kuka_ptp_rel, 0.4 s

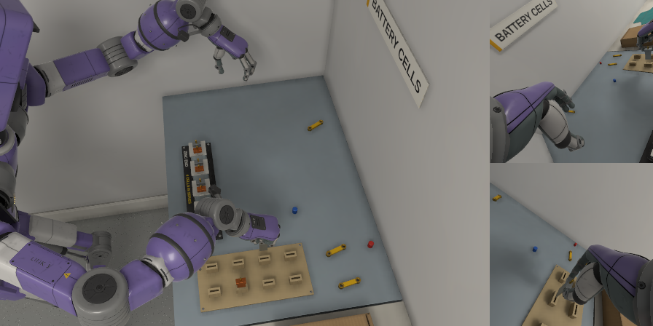R joints 118 40 -102 86 -122 54 -119, 653 -174 129, 1 1 -100, 100 -1 1, 10, tips 15 30 124, 15 66 125, 7 44 64, -10 42 56. L joints 96 36 -25 76 57 -92 -8, 644 271 291, 0 0 -100, -91 42 0, 59, tips 15 -10 124, 24 -84 125, 7 -84 125, -10 -40 66. Torso joints 395. Base. Camera 573 -674 1179, 5 58 -82, 99 -14 -4

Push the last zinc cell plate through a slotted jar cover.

R: PTP_REL {A1 1.59, A2 -1.79, A3 1.23, A4 16.29, A5 -5.64, A6 11.85, A7 15.47}
R: GRIP(0.0)
L: GRIP(58.7)
